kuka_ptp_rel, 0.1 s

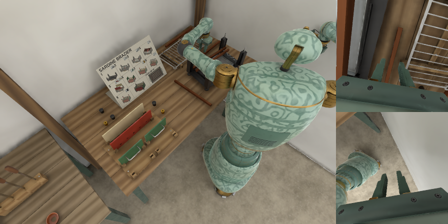R joints 96 53 -72 109 140 -132 59, 479 -258 995, 0 0 -100, 71 -71 0, 25. L joints 89 56 -82 78 117 -105 25, 561 401 877, 0 -1 -100, 51 86 0, 34. Torso joints 262. Base. Camera -630 317 1912, 50 16 -85, 25 -97 -4

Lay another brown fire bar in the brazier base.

L: PTP_REL {A1 -0.74, A2 -4.11, A3 0.28, A4 -5.59, A5 -1.47, A6 1.13, A7 -2.02}
